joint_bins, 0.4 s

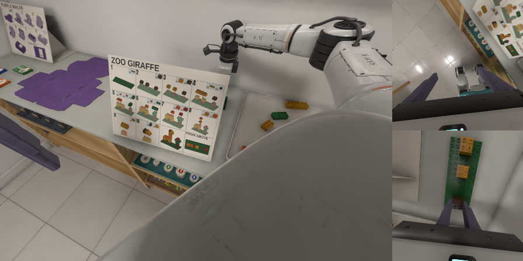R joints 90 61 -100 68 -86 81 -31, 515 -490 54, 0 0 -100, 61 -79 0, 30. L joints 120 39 -87 114 121 -100 78, 346 138 295, 0 0 -100, 0 -100 0, 128. Torso joints 337. Base. Head -37 52. Camera 130 -46 499, 49 -37 -78, -60 -80 0

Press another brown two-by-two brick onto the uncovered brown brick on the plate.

125 127 128 126 128 126 126 41 128 128 128 128 128 128 128 255 128 128 128 128 128 128
